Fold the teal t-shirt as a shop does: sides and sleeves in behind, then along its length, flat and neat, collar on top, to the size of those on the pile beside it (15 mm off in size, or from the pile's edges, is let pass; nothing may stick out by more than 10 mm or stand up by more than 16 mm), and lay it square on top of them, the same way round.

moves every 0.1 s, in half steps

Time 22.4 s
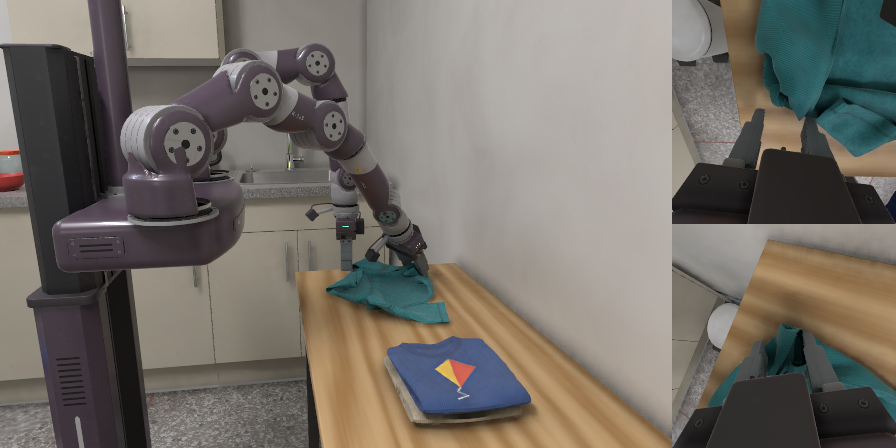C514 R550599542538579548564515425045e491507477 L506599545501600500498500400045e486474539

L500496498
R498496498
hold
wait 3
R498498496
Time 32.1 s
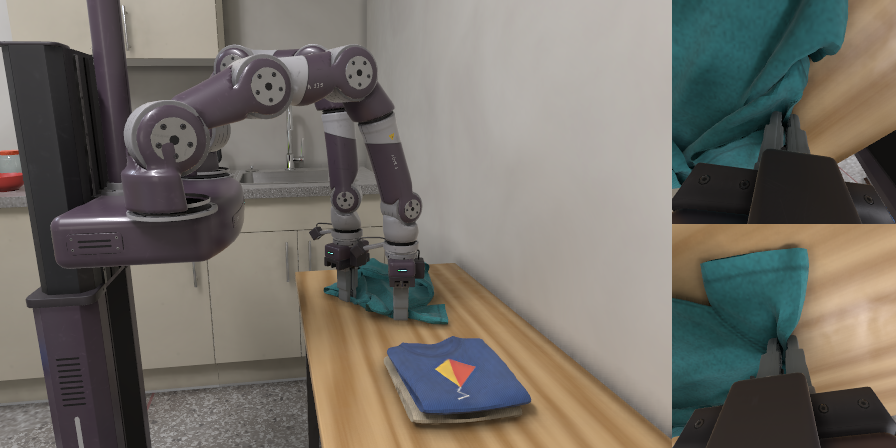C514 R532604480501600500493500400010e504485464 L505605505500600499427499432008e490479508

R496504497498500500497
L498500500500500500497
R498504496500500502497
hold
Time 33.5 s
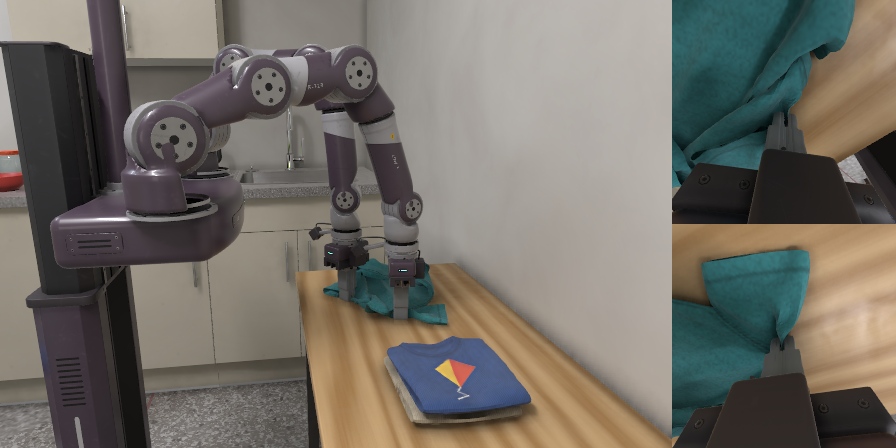C514 R532604479500600500493500400003e504485464 L505605505500600499427499432002e490479508

R500478500 L496476500500494502500
R504458502500496500500 L496458500500492500500
R507444505500496498500 L494444503500490498500
R509432509502494496500 L495434505502484498500
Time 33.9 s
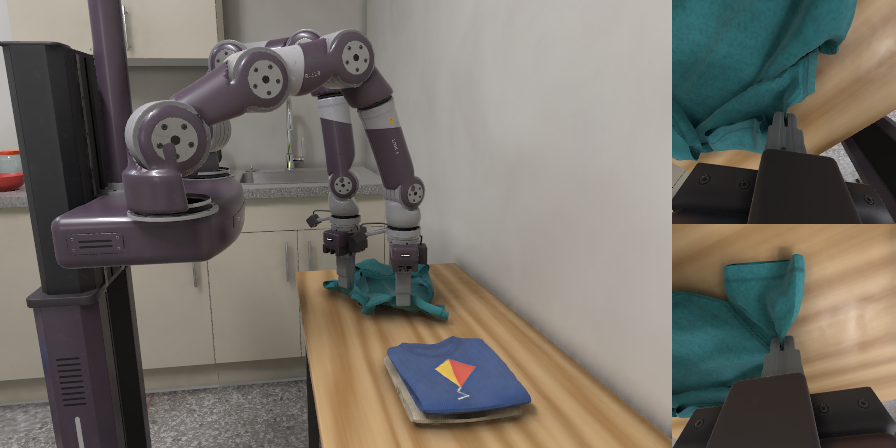C514 R533595480501600500496500400003e502479463 L505595506501600499431500427002e487472509

R512428515505490493500 L497428506502480496500
R517428522509486491500 L499428506501478492500
R521430528511486491500 L501430508503476490500
R522432534511486489500 L501432508503476490500
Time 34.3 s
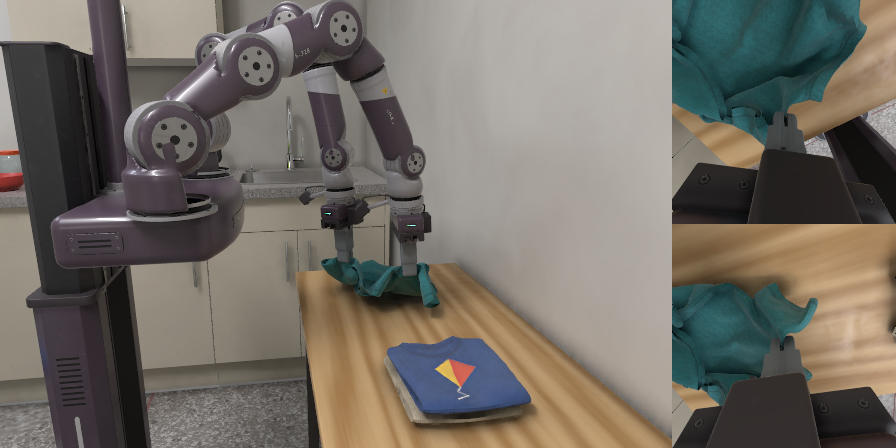C514 R537580485507599507505507400003e498469461 L505581507507600501444505417002e478459510

R523432538513486488500 L499432508503476490500
R523432542513486488500 L499434508503476490500
R521432544513486488500 L499434510503476490500
R519432544512486486500 L499434510503476490500
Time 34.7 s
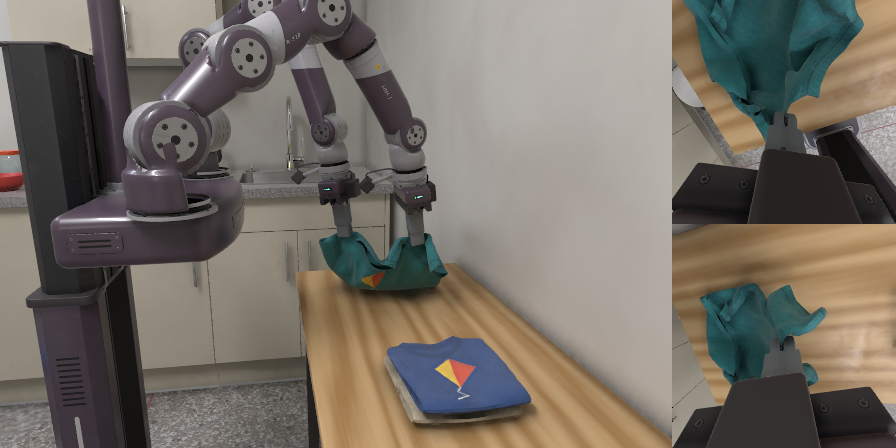C514 R542567494515597517516514402003e493461460 L505567509515599504460510409002e466449512

R517432542512486486500 L501434510503476490500
R515432542513488488500 L501434510501478488500
R513432541513490490500 L501432510501480488500
R511432539513492490500 L501432510501482488500
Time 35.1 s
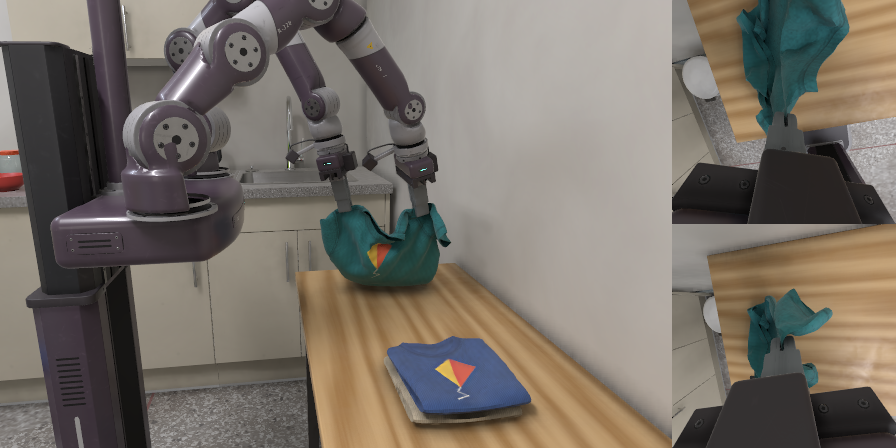C514 R545553503521594527525521406003e488456459 L505553512523597508476513404002e453442514

R509430539513492492500 L501432510501484488500
R509430541513494492500e492492497 L501434512500486486500e449470510
R507432543513494492500e488496497 L501432512500484486500e453468510
R507432541513494490500e482488498 L501434512500484486500e455472510
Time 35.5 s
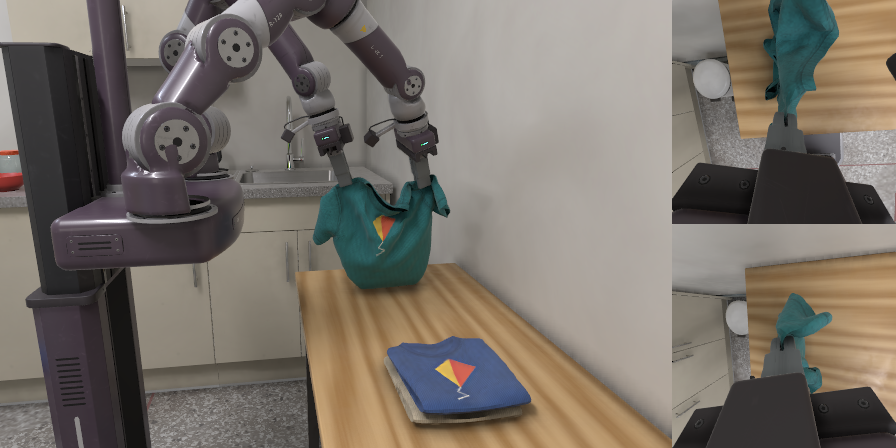C514 R547539512525590536531528409003e484452457 L506539514532594511488515402002e441436517

R507430541513494490500e482484498 L504434514500484486500e453478510
R503430544513494490500e484486500 L504432514500484486500e453484510
R501432544513494492500e486492502 L502434514501484488500e453488510
R503436540513494492500e488492501 L501438512501486488500e457490509
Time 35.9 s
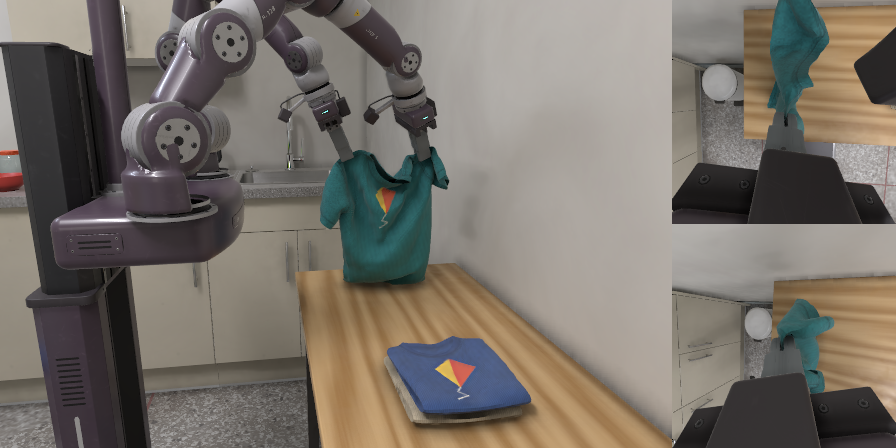C514 R548524521528585545537533413003e481450457 L507525518539591514501515401002e430432519

R502444536511494493500 L501446512501488490500e463494507
R501456528509496495500 L503458508501490492500e470498506
R498468518508498497500 L501470506501492494500e480500504
R497484508 L500484502e490500501
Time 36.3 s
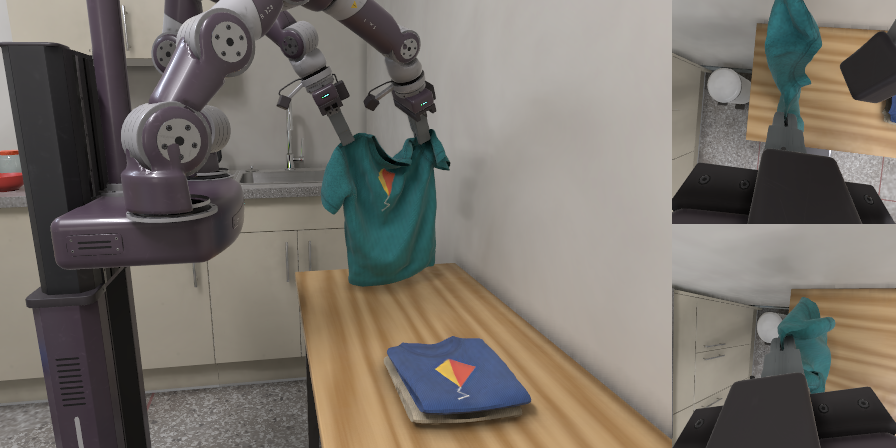C514 R549516527530581550540537416003e479449458 L507517520543588517508515402002e424431520

R498494502 Le496498500
L498498498
L498498498
hold
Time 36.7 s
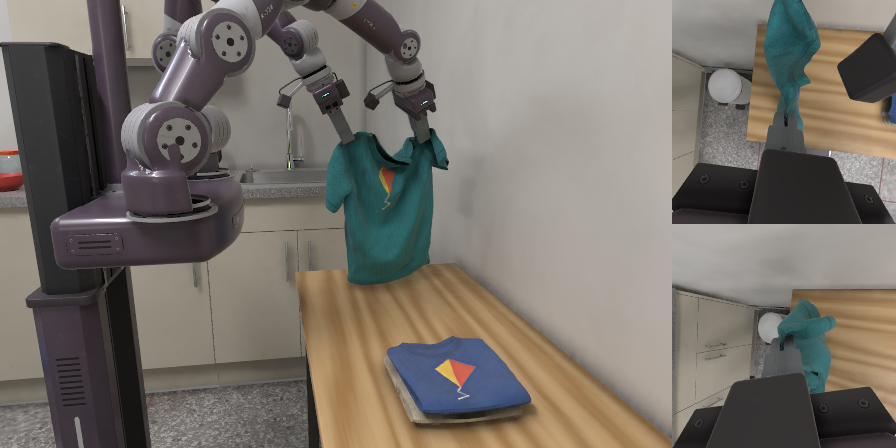C514 R549516527530581550540537416003e479449458 L507517520543588518508516402002e423431520

hold
R496498497
L498498496
hold
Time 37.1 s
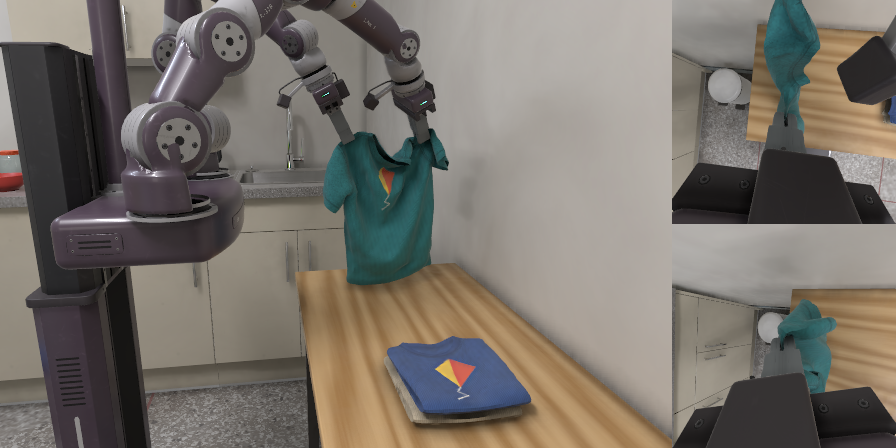C514 R549516527530581550540537416003e479449458 L507517519543588518508516402002e423431520

hold
hold
hold
R498498498
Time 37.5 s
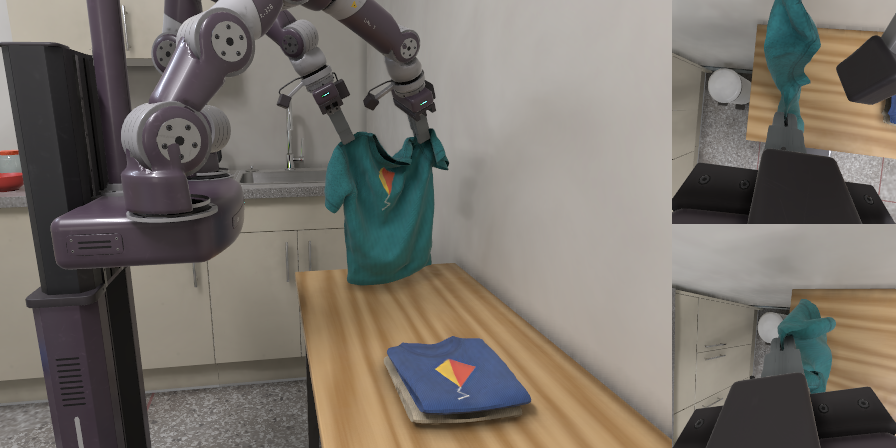C514 R549516527530581550540537416003e479449458 L507517519543588518508515402002e423431520

hold
hold
hold
hold
hold
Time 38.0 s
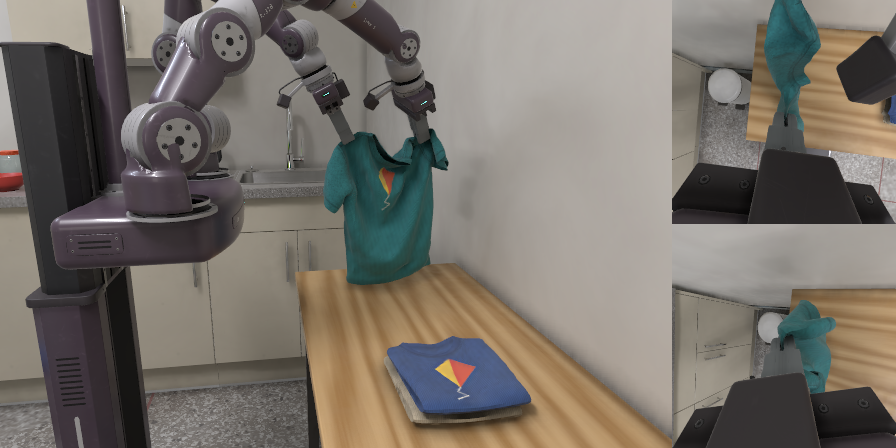C514 R549516527530581550540537416003e479449458 L507517519543588518508516402002e423431520

hold
hold
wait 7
R499498508502498496500 L495496509
R500496520503496494500 L492492521
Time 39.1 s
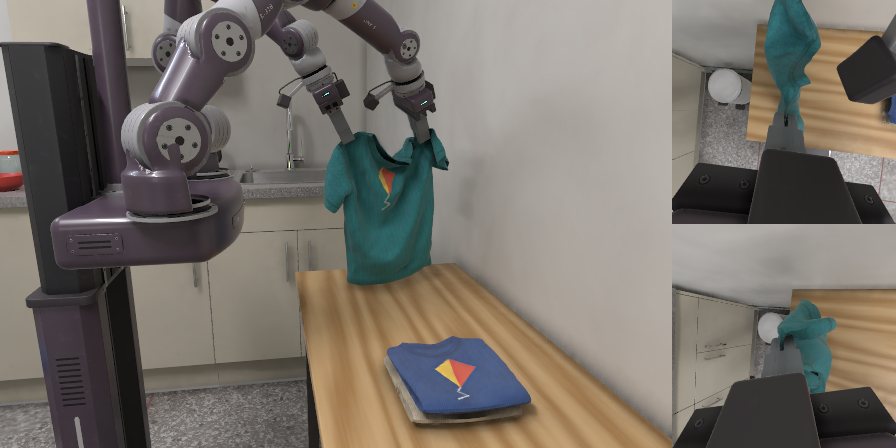C514 R549516527530581551541537416003e479449458 L507517520543588518508515402002e423431520

R500496534505496491500 L490488535
R502496546509494491500 L488486550
R501496558510494487500 L487488560e481494496
R502494564510492487500 L488488566e485494494
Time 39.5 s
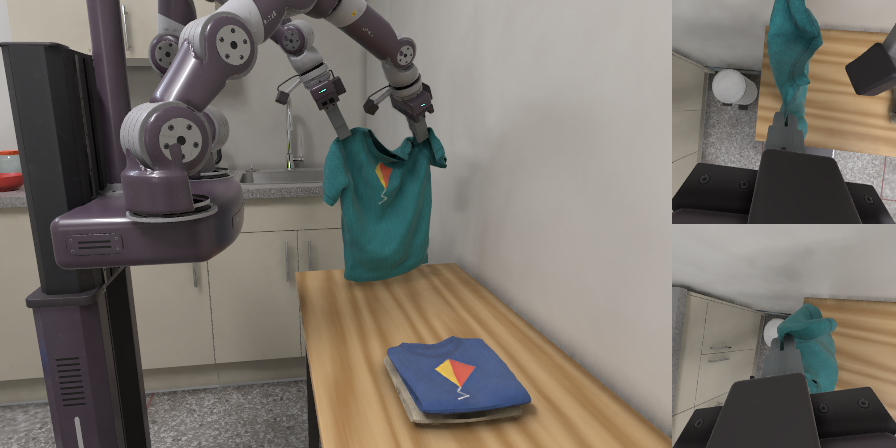C514 R550516537534576555546538420003e480451462 L505515530543589517508515401002e419431520

R500494566510492485500 L488490568e491498491
R498494567512492484500 L488494568e495500491
R494494569512492484500 L486496570e503500494
R493496571512492486500 L487498572504498502500e512498497
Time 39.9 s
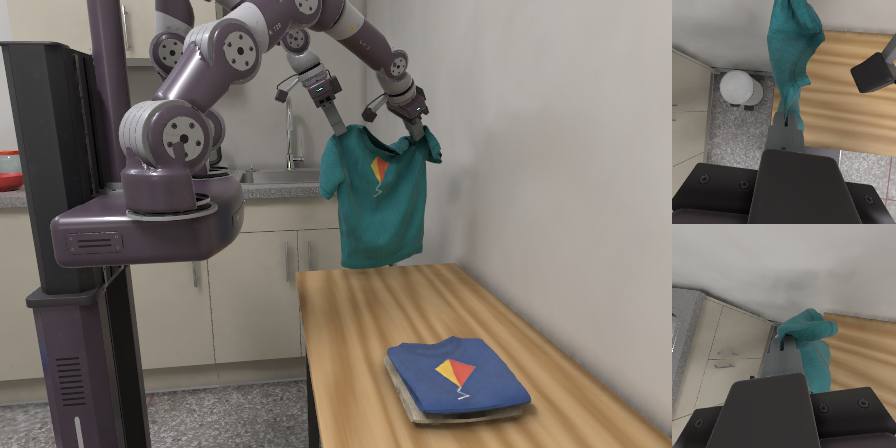C514 R550516551538569562554538425003e481456468 L503514544543589517508515401002e418430518

R491502578510494487500 L485504578507498505500e522498501
R490508580510494485500 L486510580509496507500e529498509
R489514574510494485500 L487514574509496507500e532498514
R491520561510494487500 L489518560507498507500e532500516
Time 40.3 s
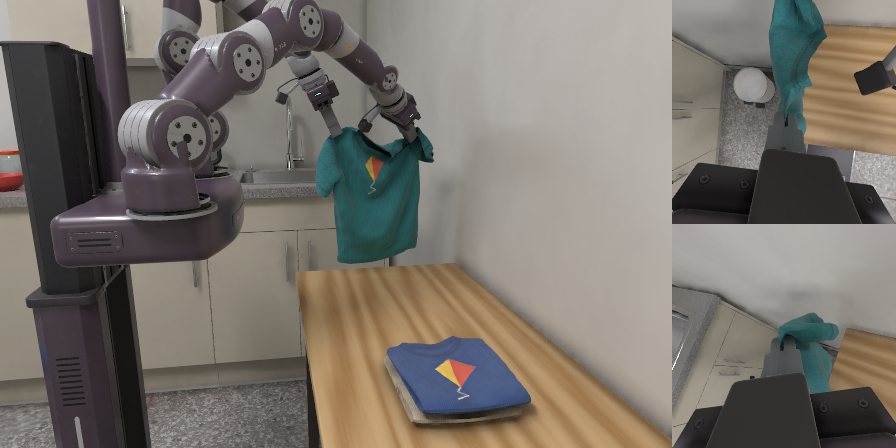C514 R548518567541561568561537430003e481464477 L500516560540589521509519402002e424430519

R493530539509496491500 L491528539505498507500e531502520
R496540519505498493500 L492538519501498508500e533504520
R497550506 L495548507499498508500e537504524
R496556502 L496554502497500506500e539506525
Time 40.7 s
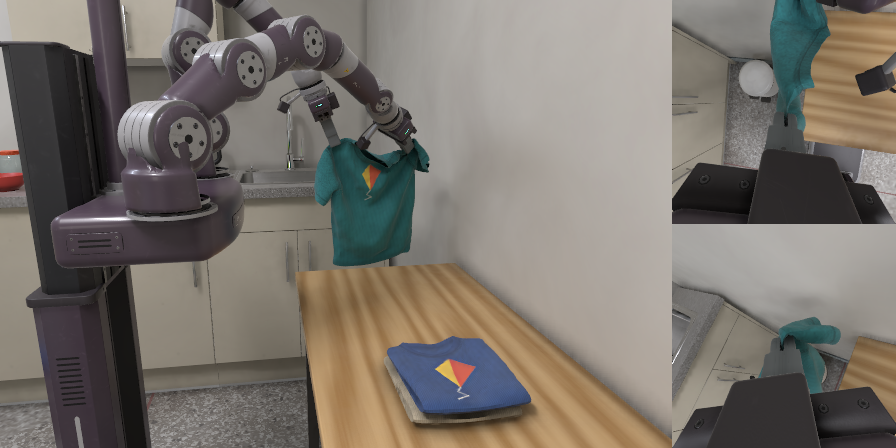C514 R548526573543556571564537433003e482472481 L499524566534592521508520402002e431431524

R496548500 L498546500497500504500e535506522
R498534498 L496534498
R498516496 L496516498
hold
